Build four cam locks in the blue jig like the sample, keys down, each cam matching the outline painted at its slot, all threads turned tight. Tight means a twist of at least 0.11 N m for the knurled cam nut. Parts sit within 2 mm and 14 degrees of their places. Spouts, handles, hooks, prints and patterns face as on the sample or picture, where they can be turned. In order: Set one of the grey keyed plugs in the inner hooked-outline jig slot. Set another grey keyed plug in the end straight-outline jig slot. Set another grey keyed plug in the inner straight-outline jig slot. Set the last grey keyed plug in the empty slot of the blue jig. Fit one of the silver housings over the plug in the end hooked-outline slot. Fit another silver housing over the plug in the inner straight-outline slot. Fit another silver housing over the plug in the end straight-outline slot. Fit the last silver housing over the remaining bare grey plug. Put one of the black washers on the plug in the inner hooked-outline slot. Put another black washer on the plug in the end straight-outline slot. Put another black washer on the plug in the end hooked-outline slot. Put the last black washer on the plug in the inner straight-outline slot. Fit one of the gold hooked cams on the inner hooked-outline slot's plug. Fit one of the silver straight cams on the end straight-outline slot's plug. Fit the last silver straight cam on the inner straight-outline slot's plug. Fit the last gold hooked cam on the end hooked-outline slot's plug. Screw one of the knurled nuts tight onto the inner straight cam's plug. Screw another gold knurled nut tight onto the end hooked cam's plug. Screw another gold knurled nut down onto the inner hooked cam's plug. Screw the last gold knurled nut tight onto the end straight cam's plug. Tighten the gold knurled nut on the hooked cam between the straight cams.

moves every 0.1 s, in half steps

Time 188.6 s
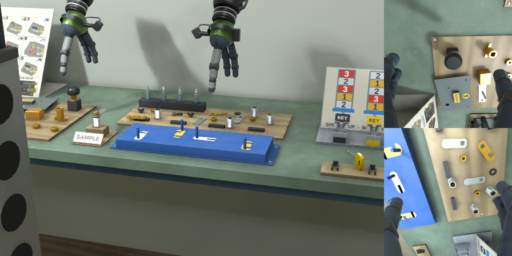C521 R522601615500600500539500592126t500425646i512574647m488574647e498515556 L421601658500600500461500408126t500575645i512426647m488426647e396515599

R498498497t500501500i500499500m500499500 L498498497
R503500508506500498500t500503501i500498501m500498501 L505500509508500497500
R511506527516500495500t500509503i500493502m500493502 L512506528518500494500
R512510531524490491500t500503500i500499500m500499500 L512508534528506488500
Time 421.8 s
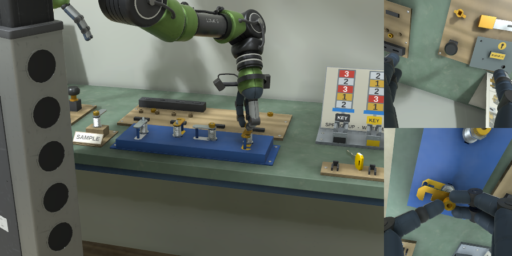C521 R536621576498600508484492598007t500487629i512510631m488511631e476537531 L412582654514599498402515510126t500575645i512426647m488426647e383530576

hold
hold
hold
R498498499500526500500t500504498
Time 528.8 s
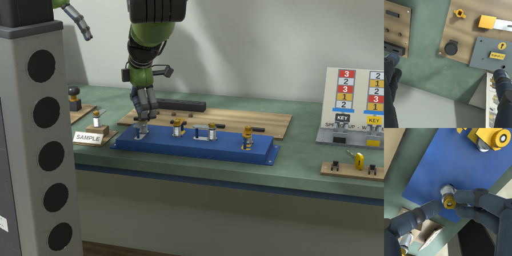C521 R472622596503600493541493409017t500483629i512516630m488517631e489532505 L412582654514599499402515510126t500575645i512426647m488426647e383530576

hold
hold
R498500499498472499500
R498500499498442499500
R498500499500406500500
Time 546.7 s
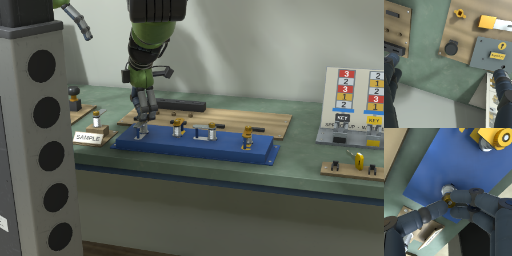C521 R471622596502600497542497409002t500491627i512512632m488509630e489531503 L412582654514599499402515510126t500575645i512426647m488426647e383530576

R498504499500492500500
R498504499500482500500t500508497i500485489m500489492
R498504499500476500500
R498504499500474500500t500506498i500488492m500491494
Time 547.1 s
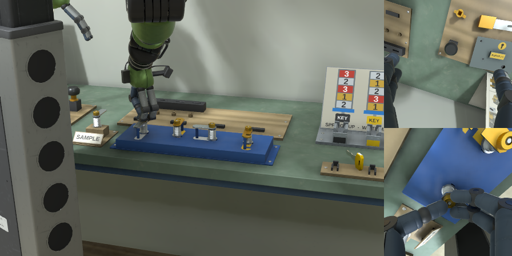C521 R471622596502600498548497412002t500491627i512512632m488509630e488531503 L412582654514599499402515510126t500575645i512426647m488426647e383530576

R498502499500476500500t500502499i500496497m500497498
R498502499499478502500t500499500i500501500m500501500
Rt500498500i500502500m500503500
Rt500496500i500504500m500504500
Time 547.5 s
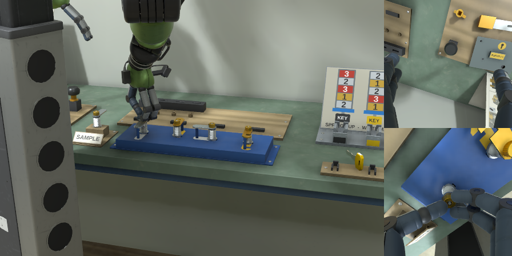C521 R471622596502600498557497418002t500491627i512512631m488509630e486531504 L412582654514599499402515510126t500575645i512426647m488426647e382530576

R500502500500496500500t500495500i500505500m500506500
Rt500493502m500507501
Rm500505500
Rt500497502i500500499m500502500
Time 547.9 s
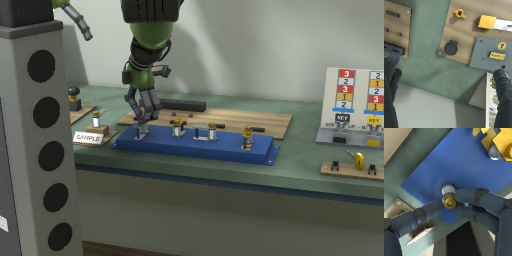C521 R471622596502600498559497419014t500485627i512517631m488515631e486531504 L412582654514599499402515510126t500575645i512426647m488426647e382530576

hold
Rt500499501
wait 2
R499484497m500501500
R502470497498498499500
R520462492498490499500
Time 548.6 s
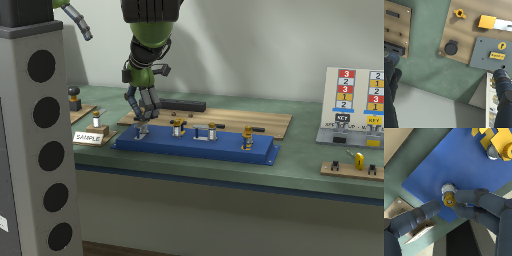C521 R471621596502600497559497420017t500483629i512517631m488517630e486531503 L412582654514599499402515510126t500575645i512426647m488426647e383530576

R539462488498480499500
R563472482500470500500
R578484477500460500500
R586492476502456501500
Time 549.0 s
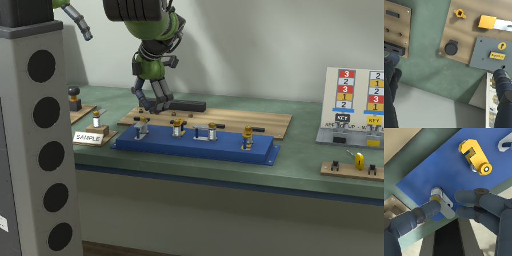C521 R477616594503600497567496426017t500482629i512517631m488517630e478530502 L412582654514599499402515510126t500575645i512426647m488426647e383530576

R586498476502454501500
R572512478500462500500
R554524483500470500500
R533524491
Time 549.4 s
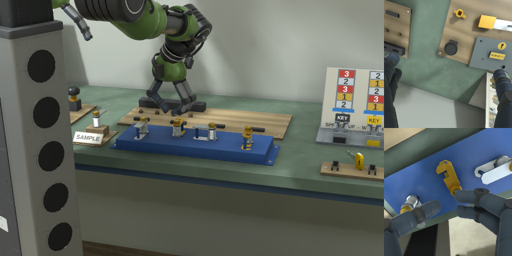C521 R491617590503600498583497444017t500482629i512517631m488517630e469532508 L412582654515599499402515510126t500575645i512426647m488426647e383530576

hold
hold
hold
hold
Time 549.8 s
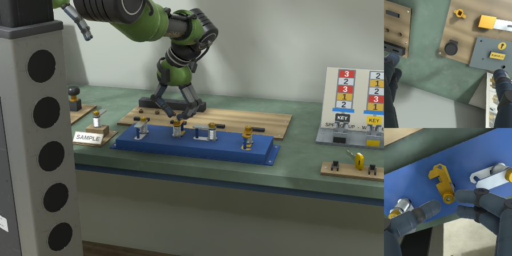C521 R493619589503600498585497448017t500482629i512517631m488517630e468532510 L412582654514599499402515510126t500575645i512426647m488426647e383530576

hold
R498510499
R498520496
R498522496t500502499i500498499m500498499
R498518499t500501500i500498500m500498500
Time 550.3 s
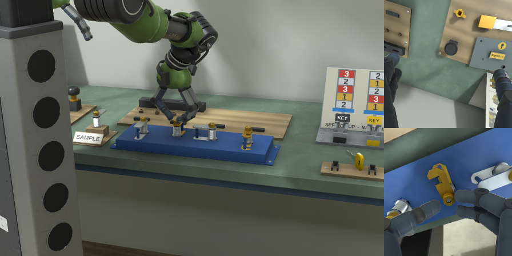C521 R493621589503600498585497448017t500483629i512516630m488517630e468532510 L412582654514599499402515510126t500575645i512426647m488426647e383530576

R498510499t500502499i500498499m500498499
Rt500505498i500496499m500497499
Rt500501500i500499500m500499500
Rt500503499i500498500m500498500
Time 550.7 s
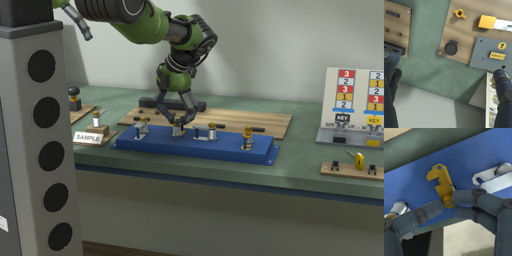C521 R493622589503600498585497447011t500486628i512513630m488515630e469532511 L412582654514599499402515510126t500575645i512426647m488426647e383530576

Rt500503502i500496501m500496501
hold
Rt500498501i500501500m500496500
Rm500495500
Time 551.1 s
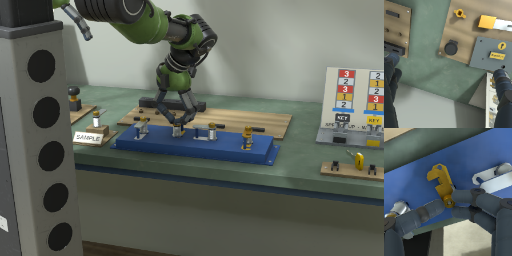C521 R493622589503600498585497447008t500486630i512513631m488510630e469532510 L412582654515599499402515510126t500575645i512426647m488426647e383530576

Rm500495500
hold
Rt500501500m500500499
Rt500506497i500496498m500497498
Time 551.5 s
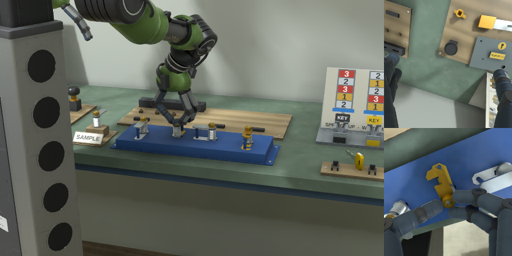C521 R493622589503600498585497447008t500485629i512514630m488507630e468532511 L412582654514599499402515510126t500575645i512426647m488426647e383530576

Rt500508496i500494498m500496498
R500500500500504500500m500496498
R500500500500526500500t500506496i500493497m500496498
R499500502500552500500t500507496i500492496
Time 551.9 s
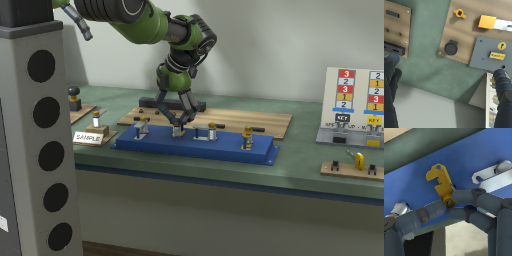C521 R493622589503600498583497445003t500489628i512513630m488505629e468532510 L412582654514599499402515510126t500575645i512426647m488426647e383530576

R499500502500574500500t500507496i500491495m500496498
R499500502500584500500t500507496i500490494m500496497
R502502501501588498500i500491495m500495497
R500502500500590500500t500508496i500489494
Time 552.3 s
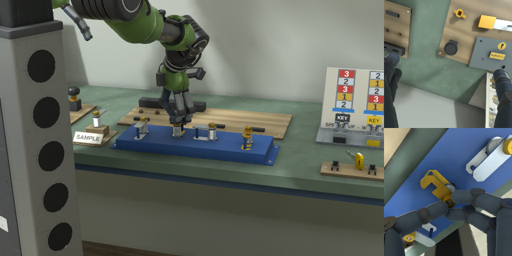C521 R493622589502600497555496417000t500491625i512513631m488503627e468530505 L412582654515599499402515510126t500575645i512426647m488426647e383530576

R501502498500592500500m500496499
R501502498500588500500t500509496
R498502499503566499500t500509495i500489493m500495499
R498504499
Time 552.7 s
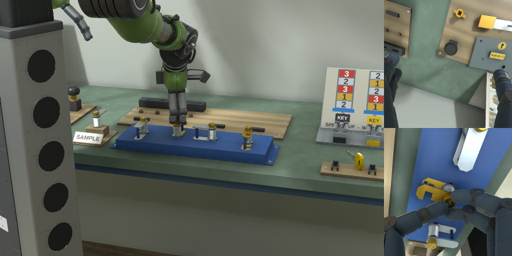C521 R493622590501600496511496401000t500491626i512512631m488503627e471529500 L412582654515599498402515510126t500575645i512426647m488426647e383530576

Rt500510494i500488492m500494498
hold
hold
hold
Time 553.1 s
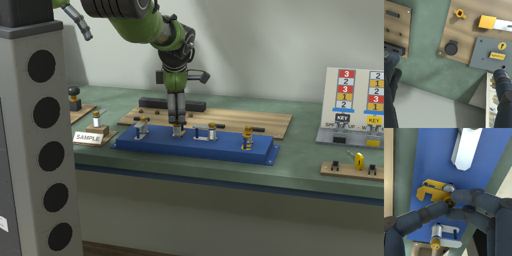C521 R493622590501600497507497400000t500491626i512512631m488503627e472528499 L412582654514599499402515510126t500575645i512426647m488426647e383530576

R498504499499492502500
R498504499499484502500
R499504497499476502500
R499504497497476501500t500507496i500490494m500496499
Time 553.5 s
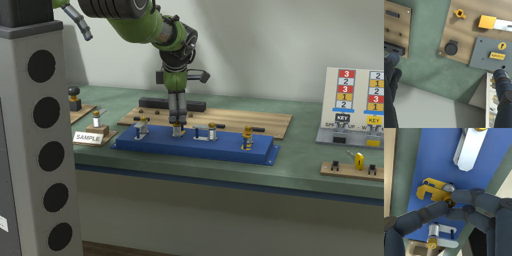C521 R493622590501600497515497401000t500491626i512512631m488503628e471529500 L412582654514599499402515510126t500575645i512426647m488426647e383530576

R498504499500476500500t500503499i500496498m500499500
R498502499500478500500t500499500i500501500m500501500
R498502499500484500500t500498500i500502500m500503500
Rt500496500i500503500m500504500
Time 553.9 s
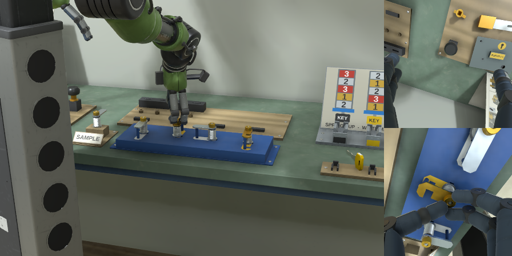C521 R493622590501600497525497403001t500491625i512514631m488503627e470529501 L412582654514599499402515510126t500575645i512426647m488426647e382530576

Rt500495501i500505500m500506501
Rt500492502m500511502
Rt500495502i500502499m500510502
Rt500497502i500500499m500508502
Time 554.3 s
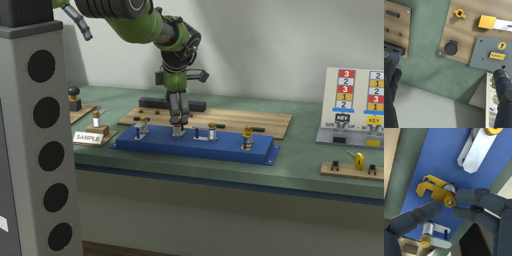C521 R493622589501600497526497404015t500484627i512518631m488514629e470529501 L412582654514599499402515510126t500575645i512426647m488426647e382530576

Rt500499502
Ri500499500m500502501
Rt500499501
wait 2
R504482501t500491501i500508500m500509501
R508460503t500488501i500511500m500512501
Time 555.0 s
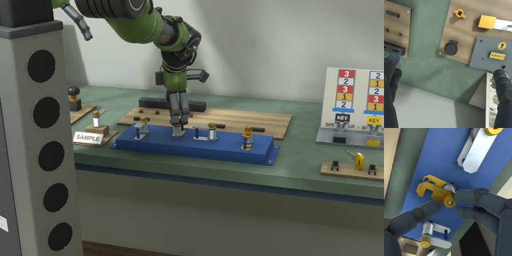C521 R493622590501600497526497404019t500481629i512518631m488517630e470529501 L412582654514599499402515510126t500575645i512426647m488426647e383530576

R515434510t500490500
R523416516m500506500
R527412521
R527418518
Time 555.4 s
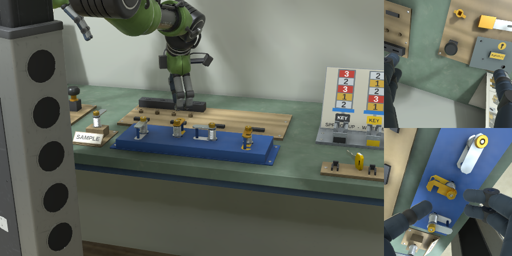C521 R496611591501600497526497404039t500471629i512527631m488528631e467528501 L412582654514599499402515510126t500575645i512426647m488426647e383530576

R520442513
hold
hold
hold
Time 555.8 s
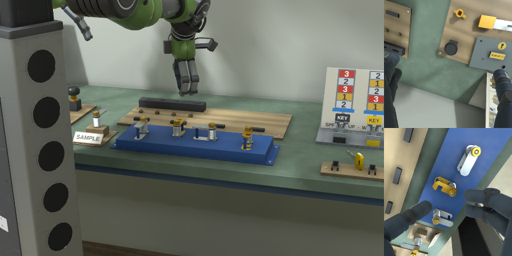C521 R498604593501600497526497404039t500471629i512527631m488528631e466529502 L412582654514599498402515510126t500575645i512426647m488426647e383530576

hold
hold
hold
hold
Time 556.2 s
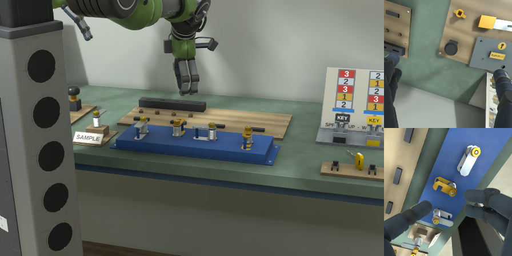C521 R498604593501600497526497404039t500471629i512527631m488528631e466529502 L412582654514599499402515510126t500575645i512426647m488426647e383530576

hold
hold
hold
hold
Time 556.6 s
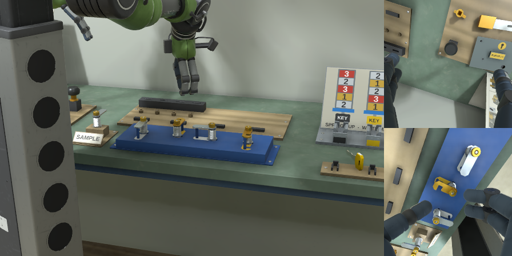C521 R498604593501600497526497404039t500471629i512527631m488528631e466529502 L412582654514599499402515510126t500575645i512426647m488426647e383530576

done
